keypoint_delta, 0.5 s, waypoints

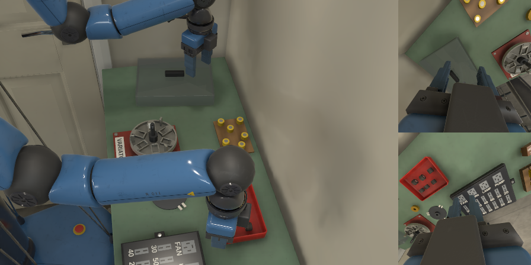R 66 737 359, 0 100 0, -19 0 -98, 22. L 23 747 874, 0 100 0, -61 0 -79, 60. Base. Camera 908, 3 76 64, 100 -3 0

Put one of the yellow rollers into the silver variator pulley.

R499500500502500499502500499 L500500499 B499525441
